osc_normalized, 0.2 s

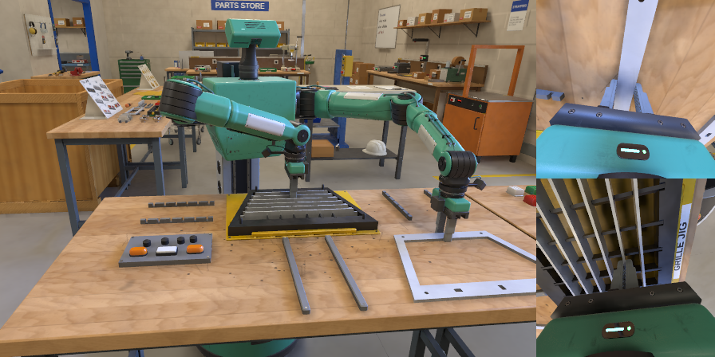R 424 33 39, 0 0 -100, -97 25 0, 3. L 759 350 7, 0 -1 -100, 97 -25 1, 31. Base. Camera 1454 -451 509, -88 34 -34, 35 94 1

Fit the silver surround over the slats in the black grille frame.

[0.000, 0.000, 0.000, 0.000, 0.000, 0.000, 1.00, -0.005, -0.006, 0.005, 0.000, 0.000, 0.000, 0.67, 0.000, 0.000, 0.000]
